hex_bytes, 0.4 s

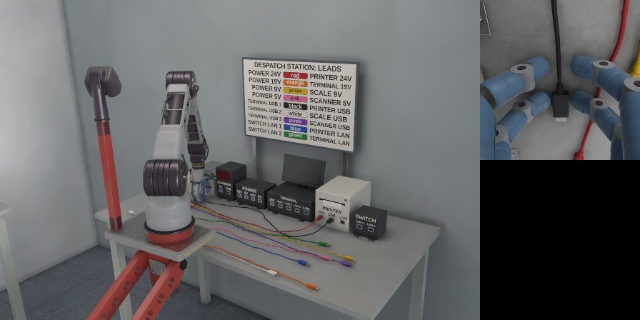R -217 847 2035, 0 100 0, -59 0 -81, 18, tips 19 -17 146, 18 17 146, -18 18 146, -18 -18 146. Base. Camera 1661, -1 31 95, 100 4 0

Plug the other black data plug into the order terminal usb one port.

800800800800800800F448008488008007C77FF8007F57FF80082F800800800800
